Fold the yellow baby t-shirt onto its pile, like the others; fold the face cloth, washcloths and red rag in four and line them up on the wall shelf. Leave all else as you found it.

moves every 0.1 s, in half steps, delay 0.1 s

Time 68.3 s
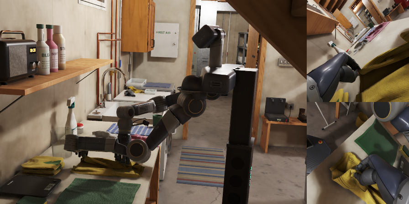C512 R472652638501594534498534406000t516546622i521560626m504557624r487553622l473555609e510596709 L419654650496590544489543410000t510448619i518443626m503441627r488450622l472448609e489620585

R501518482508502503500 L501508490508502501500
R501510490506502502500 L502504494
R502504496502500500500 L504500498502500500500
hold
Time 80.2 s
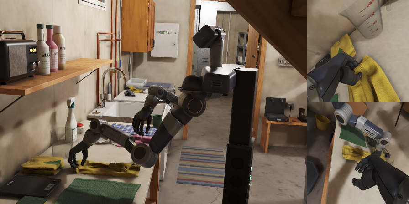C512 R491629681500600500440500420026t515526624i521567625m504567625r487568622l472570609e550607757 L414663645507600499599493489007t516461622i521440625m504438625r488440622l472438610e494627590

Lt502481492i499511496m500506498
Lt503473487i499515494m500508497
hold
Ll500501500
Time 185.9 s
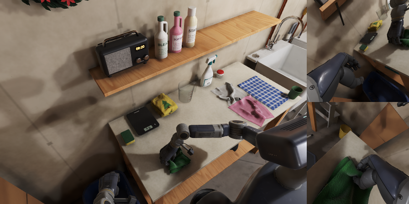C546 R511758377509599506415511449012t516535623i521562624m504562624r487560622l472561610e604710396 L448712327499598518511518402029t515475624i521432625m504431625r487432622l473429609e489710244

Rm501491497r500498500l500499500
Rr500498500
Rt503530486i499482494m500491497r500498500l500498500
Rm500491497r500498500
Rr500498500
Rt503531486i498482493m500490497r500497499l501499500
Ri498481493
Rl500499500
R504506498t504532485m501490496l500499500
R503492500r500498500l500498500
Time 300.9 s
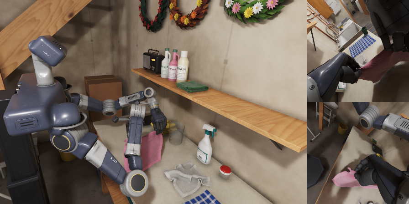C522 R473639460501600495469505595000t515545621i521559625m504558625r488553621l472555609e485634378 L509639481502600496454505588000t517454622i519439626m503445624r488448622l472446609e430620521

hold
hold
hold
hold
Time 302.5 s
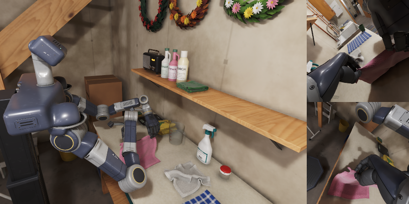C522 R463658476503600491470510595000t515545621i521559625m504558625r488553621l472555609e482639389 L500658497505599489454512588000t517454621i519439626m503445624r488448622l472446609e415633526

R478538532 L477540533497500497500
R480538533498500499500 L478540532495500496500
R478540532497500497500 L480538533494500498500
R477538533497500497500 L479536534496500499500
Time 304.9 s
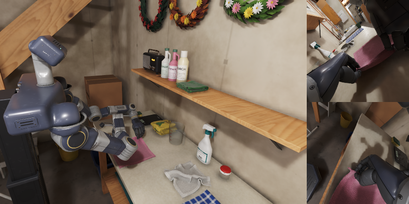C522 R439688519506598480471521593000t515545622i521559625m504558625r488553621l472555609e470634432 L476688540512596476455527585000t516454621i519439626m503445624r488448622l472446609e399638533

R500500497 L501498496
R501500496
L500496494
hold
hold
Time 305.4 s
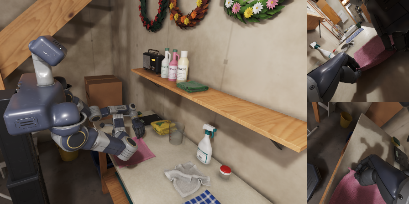C522 R439688519506598480471521593000t515545622i521559625m504558625r488553621l472555609e470634432 L476688540512596476455526585000t516454621i519439626m503445624r488448622l472446609e399638533

hold
R501492490503500500500 L502492491503500503500
R503482484507498501500 L504484485509498505500
R507474477510496503500 L508474478515498507500
R509468471512496505500 L511466472518498510500
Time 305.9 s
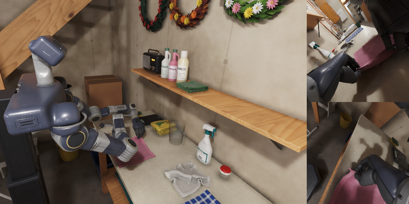C522 R439686518506598482470519594000t515545622i521559625m504558625r488553621l472555609e471635429 L476686539510597479454523586000t516454621i519439626m503445624r488448622l472446609e399639533

R512466468515496504500 L513466469518498510500
R513470466516496506500 L514470468518498510500e506492505
R514476465516498506500 L518474466518500510500
R518480463518500507500 L520478464516500509500
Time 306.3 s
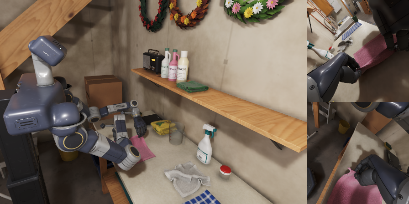C522 R442680512503600493467507594000t515545621i521559625m504558625r488553621l472555609e475639419 L479680533503600493452508587000t516454621i519439626m503445624r488448622l472446609e398639533

R520482462518500507500 L521480460516500509500
R521482460518500507500 L521480460516500509500
R519488459519500508500e488528427 L521486460516500509500
R521496457519500508500 L521496460516500509500
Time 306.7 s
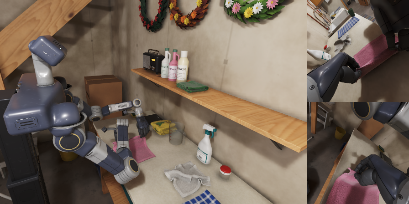C522 R446676505498600507467493594000t515545621i521559625m504558625r488553621l472555609e474646404 L483676526497600506452493587000t517454622i519439626m503445624r488448622l472446609e402637532

R522500458518500507500m501490495 L521500457516500509500
R522502458518500507500 L522500458516500509500
R519506459518500507500 L522504458516500509500
R518510460518500507500 L521508460516500509500
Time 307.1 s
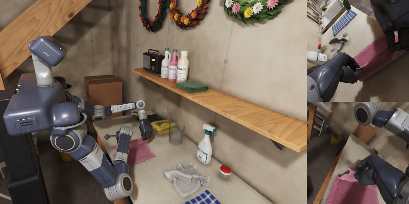C522 R450675497493598519467479592000t515545621i521559625m504558625r488553621l472555609e467653388 L487675519491598516453481586000t517454622i519439626m503445624r488448622l472446609e409635530

R520516462516500506500 L520514462515500507500
R521520463516500506500 L520518464513500506500
R518522463516500506500 L517522465513500506500
R517522465515500504500e452510467 L517522465513500509500
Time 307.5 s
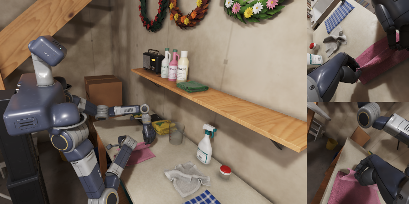C522 R455678489488593534469464588000t515546621i521560625m504558626r488553621l472555609e453659377 L492678510484594529454467583000t517454622i519439626m503445624r488448622l472446609e416632526

R517526467515498504500e461506475 L517524467512500508500
R516530469513498506500e463504482 L516526469512500505500
R515532470512500505500e468504486 L513530472512500505500
R513530472510500503500 L512530473510500506500
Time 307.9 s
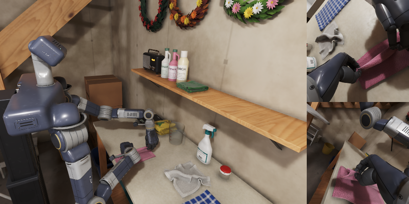C522 R459684482484588545471452583000t515546621i521560625m504558626r488553621l472555609e442661371 L496684503479590538456457579000t517454622i519439626m503445624r488448622l472446609e423630520

R511524478509500502500 L510524479507500504500i501521492
R506518484506500502500 L507516485506500502500
R502510491 L502508491
Lt501474486r500501500
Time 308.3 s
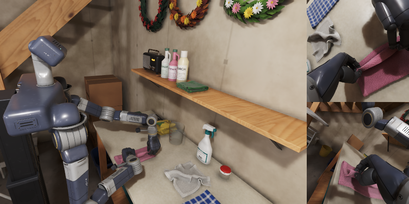C522 R461689478482584551472446579000t515546621i521560625m504558626r488553621l472555609e438661369 L499689499476587543458450576000t518454622i522439626m503445624r488448622l472446609e428629515

R497498500500500500500
hold
Lm501508497l500501500
hold
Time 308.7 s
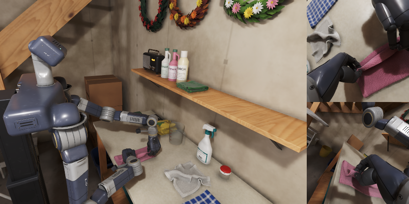C522 R461690477482584551472446579000t515546621i521560625m504558626r488553621l472555609e438661369 L499690499476587544458450576000t519454622i523439626m503445624r488449622l472446609e428629514

R496500499 L497500500
Li497522491m501508496
Lt501474485
L497498500
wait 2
R496494502 L497494503
R493490505498498499500 L495490506
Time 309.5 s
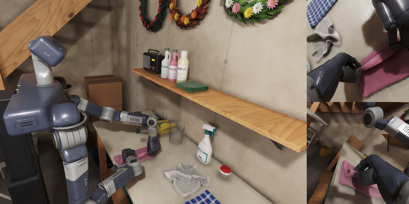C522 R461690477482584551472446579000t515546621i521560625m504558626r488553621l472555609e438661368 L499690499476587544458450576000t519454622i524440626m503446624r488449622l472447609e428629514

R491486508498496499500 L492484509498502499500
R488484511497496497500 L491482513497502497500
R488484514497496497500 L490484515497500497500e492494519
R488488514498496499500 L488488514496500499500
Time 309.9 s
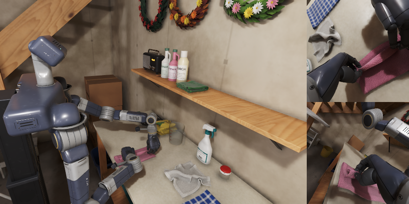C522 R460687479482585549470447580000t515546621i521560625m504558626r488553621l472555609e439661370 L498687501477587543458451577000t519454622i524440626m503446624r488449622l472447609e427629516

R488498514 L490496515
R490506512502500501500 L490504512502500501500
R495514503506500502500 L496512505507500504500
R500518494510500503500 L501518496509500505500
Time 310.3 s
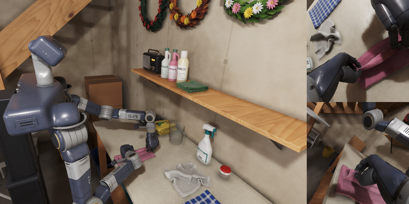C522 R458686482481585548468448579000t515546621i521560625m504558626r488553621l472555609e441661372 L496686504477588542458452577000t519454622i524440626m503446624r488449622l472447609e425629519

R502516491510500503500 L502516491507500504500
R501512493506500502500 L501512493506500502500
hold
hold
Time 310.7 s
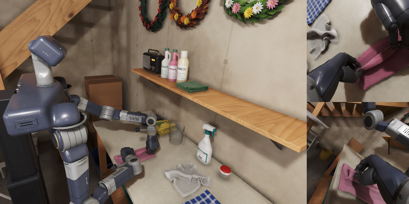C522 R459689481479582553470443576000t515546621i521560625m504558626r488553621l472555609e437662372 L497689503475585546460447575000t519454622i524440626m503446624r488449622l472447609e427629516

hold
hold
R495492503497500497500 L493492505497500497500
R492484509491500495500 L491482511491500495500
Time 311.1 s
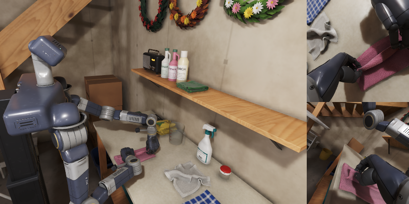C522 R459690481479582554470442576000t515546621i521560625m504558626r488553621l472555609e437662372 L497690503475585547460447575000t519454622i524440626m503446624r488449622l472447609e427629516

R486474517484500494500 L487472518487500491500
R483466523481500492500 L484466525484500491500
R482464527479500490500 L481466529482500490500
R481468529478500492500 L481468529481498489500
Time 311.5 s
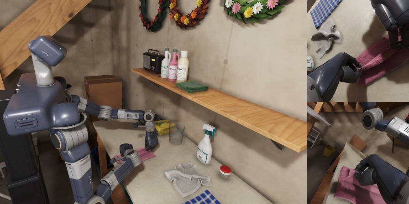C522 R457686484481587546468450581000t515546621i521560625m504558626r488553621l472555609e444661373 L495686506479589540457454578000t519454622i524440626m503446624r488449622l472447609e422630522

R478472532478500492500 L478472532481498489500
R476476535478500489500 L477476536481500489500
R475478536478500489500 L476480537481500489500
R476478537477500491500 L476480537479500490500
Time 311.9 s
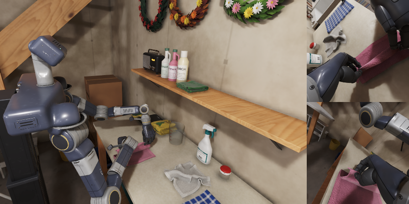C522 R453680491489595529464469588000t515546621i521559625m504558625r488553621l472555609e459656380 L491679513487596525454472584000t519454622i524439626m503446624r488449622l472447609e413634528

R476486537478502492500 L475488536481500492500
R475496539481502492500 L476496537482500490500
R473500538482500493500 L476500537485500490500
R477500533485500493500 L477500533488500492500
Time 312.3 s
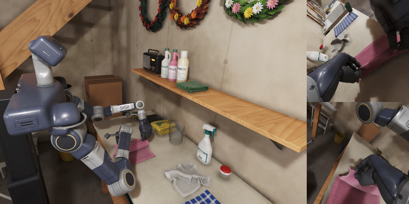C522 R449677499495599512463487592000t515545621i521559625m504558625r488553621l472555609e472649395 L487677521495599510452488587000t519453622i524439626m503446624r488449622l472447609e406637531

R493500505500500500500 L493500505500500500500e498494509
R512500473516500506500e486522449 L512500476512500508500
R522500456523500509500 L523498457519500511500
R523502451525500511500 L525500453521500512500
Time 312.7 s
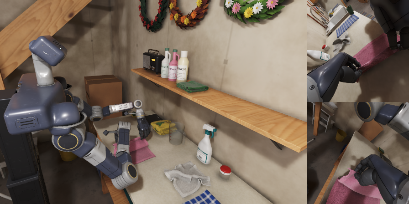C522 R447677502496600509463491592000t515545621i521559625m504558625r488553621l472555609e473648398 L485677524496600507452492587000t519453622i524439626m503446624r488449622l472447609e404637532

R521510457525500511500 L522508456521500512500
R518518463523500509500 L520516462522500511500
R518520463523500509500 L520520464522500511500
R518520463523500509500 L520520464519500511500
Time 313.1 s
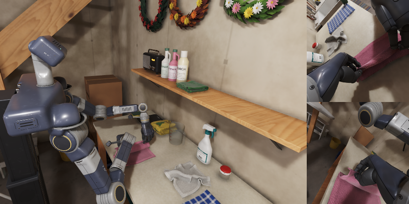C522 R452679493488595530465468588000t515546621i521559625m504558625r488553621l472555609e460657381 L490679514486596525454472584000t519454622i524439626m503447624r488449622l472447609e412634529

R518524463521498510500 L517522465518500510500
R518530466518498507500 L516526466516500509500r500501500
R516532469518500507500e453508484 L516530469516500509500
R513530472516500506500 L513530472515500507500
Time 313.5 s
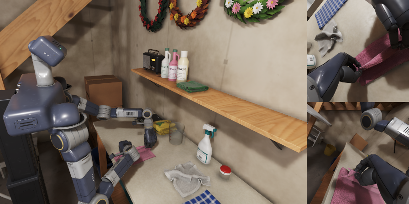C522 R456684486482588545468452581000t515546621i521560625m504558626r488553621l472555609e444661374 L494684508479590538457457579000t519454622i524439626m503447624r488449622l472447609e421631523

R512526476512500505500 L511524478512500505500
R507518482509500502500 L507516485507500504500
R501510490504500501500 L502508491504500501500
hold
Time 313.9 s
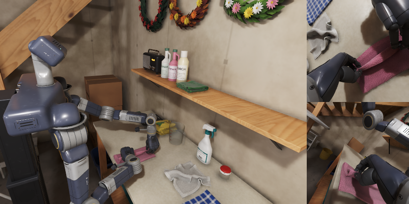C522 R458689481479582554470442576000t515546621i521560625m504558626r488553621l472555609e437662372 L497690503475585546459448575000t519454622i524439626m503447624r488449622l472447609e427629517

hold
hold
R500498497t504524487 L498498499t500474486
R500496497t502516493i499485495m501493497r500502500l500502500 L500496497t499482491i496517493m501504498r500497500l500498500
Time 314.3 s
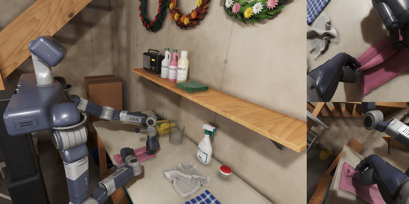C522 R458690481479582554470442576000t515546621i521560625m504558626r488553621l472555609e437662372 L497690503475585547459447574000t519454622i524439626m503447624r488449622l472447609e427629516

R498494496t501496500i500498498m500502498r500509500l500509500 L500494497499502502500t497503500i497504498m501494501r500493500l499491501
R498494496t500488503i500501500m500503500l500508500 L500494497t496511502i497502499r500492500l500493500
Rt500477503i500510500m500511500r500513500l500510500 L500494497t496522502i498493499m501485501r500486500l501486500
R500496497t500477502i500512500m500511500r500510500l500509500 Lt496524502i499491499m501484501r500490500l501489500
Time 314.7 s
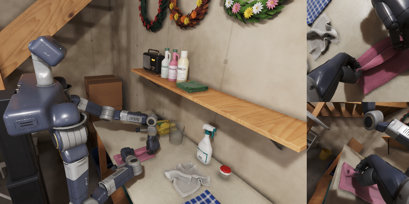C522 R459689480479582554470442576003t515542622i521560625m504560625r488560621l472562609e437662372 L497689502475585546460447575001t518457622i522438626m504443624r488444622l472440610e428628516

R498494496t500488501i500508500m500507500l500508500 L497496497t499515501i499489499m500485500r500491500
R498494496497498500500t500498500i500502500 L497496497t500504500m500491500r500495500l500496500
L498496499t501498500i500499500m499500500
R497500500500500500500i500499500 Li501502501m500504500
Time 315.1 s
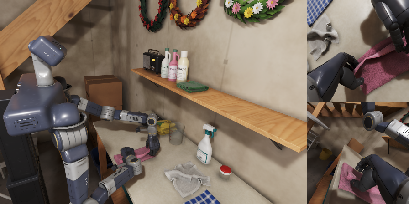C522 R459688480478582553470443576033t515522624i521570625m504570625r488569621l472571609e438662371 L497689502475585546460447575036t515478624i520428625m504426625r488432622l472429609e428628516

Li501503501m500505500
hold
hold
hold
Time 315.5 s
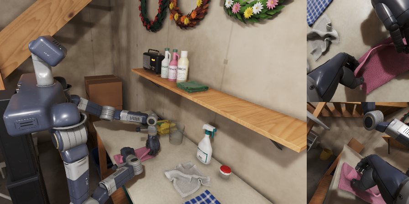C522 R459688480478582553470443576030t515524624i521570625m504570625r488569621l472572609e438662371 L497688502475585546460447575031t515476624i521430626m504430625r487430622l472428609e428628516

hold
R502498491 L502498491
R507498482498500499500 L506498484498498499500
R511498472497500497500 L512498473497498497500
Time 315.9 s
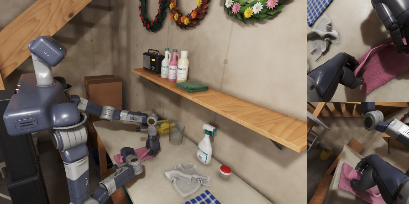C522 R459688480478582553470443576030t515524624i521570625m504570625r488569621l472572609e438662371 L497688502475585546460447575030t515476624i521431626m504431625r487430622l472428609e428628515

R516498466495500496500 L516498466497500497500
R517496465493502496500 L517494465494500495500
R517494465490502497500 L517494465490498494500
R516492466488502495500 L517492467488498492500
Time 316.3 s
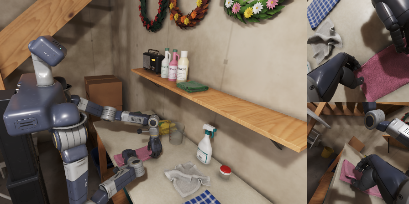C522 R463688473481584550469446578030t515524624i521570625m504570625r488569621l472572609e438660367 L501688495476587543458450576030t515476624i521431626m504431625r487430622l472428609e431627512

R516490469485502493500 L516490469487498491500
R512480476482504493500 L514480478484496491500
R509470484480506493500 L509470487482496490500e493500515
R508464488478506492500 L508462491482496487500e486502522
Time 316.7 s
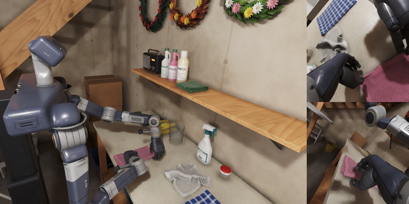C522 R467686466485590541469456584030t515524624i521569625m504570625r488569621l472572609e442658362 L505686488480592534454461580030t515476624i521431626m504431625r487430622l472428609e431628510

R506462492478504492500 L505462491482496487500e486504520
R505468494484504494500 L502468494482498490500
R502478494488504495500 L501478496488498492500
R500488497 L500488497
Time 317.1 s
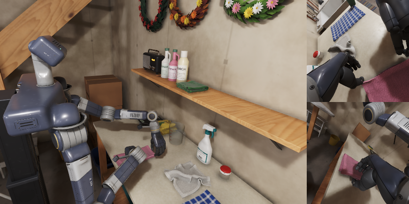C522 R469679463491596527470471591030t515524624i521569625m504570625r488569621l472572609e450654360 L507679485487597520449476583030t515476624i521431626m504431625r487430622l472428609e429628514

hold
hold
hold
R500498503497506500500t500493500i500507500m500507500r500507500l500507500 L490490512494498498500
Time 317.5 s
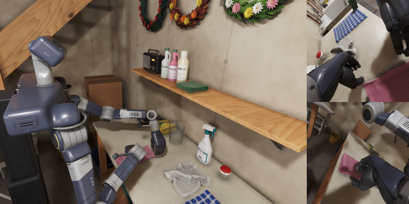C522 R470677463493597525471474592030t515524624i521569625m504570625r488569621l472572609e452654360 L508677485489598518448479583030t515476624i521431626m504431625r487430622l472428609e428629515

R503494503496512499500 L482480527491494495500
R506490505496518499500 L472470545489490491500
R508488506493522499500r500502500 L465462557486488488500
R509486508491526498500 L463458563483488489500
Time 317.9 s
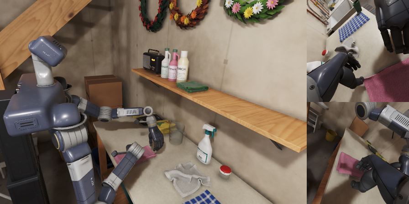C522 R471676463495597523478476595043t515518624i521576625m504576625r488576621l472578609e451654360 L505674490492599512444485582030t515476624i521431626m504431625r487430622l472428609e423632520

R511488509491526498500 L464460561483488489500
R513492516493526499500 L461468559485488490500
R513494522494528500500 L457476560489486491500
R515498529494530500500 L453482562491486492500
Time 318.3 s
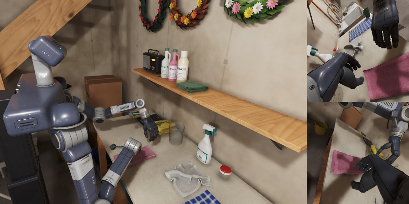C522 R474674465499598517497483598044t515517624i521576625m504577625r488576621l472578609e452655364 L498666503500600500436500577030t515476624i521431626m504431625r487430622l472428609e410638526

R516500534492530501500 L451484561492486491500e443520515
R517502535492530501500 L450486559492484491500
R520502535494530500500 L448488561491484492500
R518504534494530500500 L450488559491486492500
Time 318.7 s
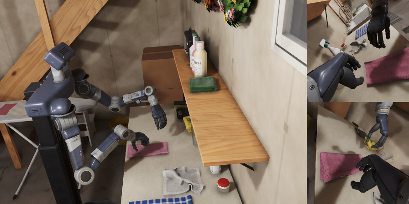C528 R450768620507599510563488577044t515517624i521576625m504577625r488576621l472578609e382751542 L479756654504599491469510595030t515476624i521431626m504431625r487430622l472428609e406737708

R532502521495530505500 L484486574491486496500
R534502522495530505500 L484486574491486496500
R536504524495532503500 L485488572491486496500
R541508527495532503500 L483488560491488496500
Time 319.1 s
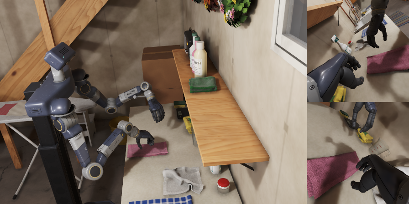C528 R457769624504600504579494561044t515517624i521576625m504577625r488576621l472578609e392750548 L476754670508598483460519589030t515476624i521431626m504431625r487430622l472428609e397741712

R545512530497532503500e559478531 L479490549493490496500
R549514531499532504500 L481490543495490497500
R549516529499532504500 L481490543495490497500
R549516529499532504500 L481490543493490496500
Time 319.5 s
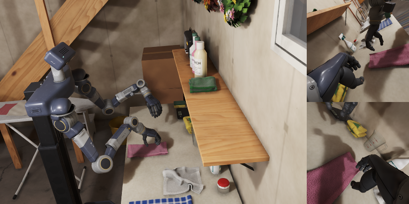C528 R468772630501600501592498540044t515517624i521576625m504577625r488576621l472578609e404746555 L473751682513597478453526584030t515476624i521431626m504431625r487430622l472428609e390744713

R549516531499532504500 L481488543493490496500e478506510
R549516531499532504500 L481488543495490497500e478504510
R545516528499530504500 L481490541495490497500
R536512522500524502500 L483492533495492497500
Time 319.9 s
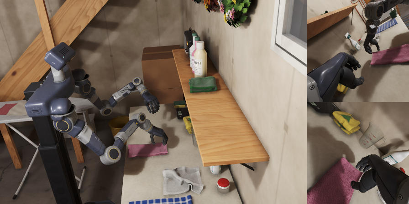C528 R479776637497600500599503516044t515517624i521576625m504577625r488576621l472578609e415740566 L470749692517595474447531579030t515476624i521431626m504431625r487430622l472428609e385746714

R525508516500518502500 L487494522497496497500
R513502507 L492494510
hold
L498498498
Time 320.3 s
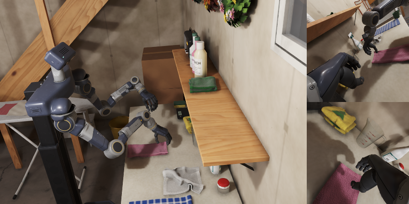C528 R485778641495600500600505503044t515517624i521576625m504577625r488576621l472578609e419736573 L467748697520594472445535576030t515476624i521431626m504431625r487430622l472428609e382747714

hold
R498500498
hold
L499498496
hold
